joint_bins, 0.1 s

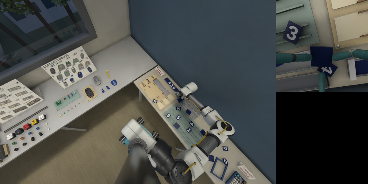R joints 77 21 -107 88 76 -73 35, 582 -52 14, 0 -7 -100, 80 59 -5, 45, tips 0 -30 173, 26 16 173, -23 13 172. Torso joints 453. Base. Camera 22 32 1144, 26 25 -93, 69 -72 0

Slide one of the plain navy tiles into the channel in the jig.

127 124 129 126 129 123 157 61 128 128 128 128 128 128 128 128 128 128 128 128 128
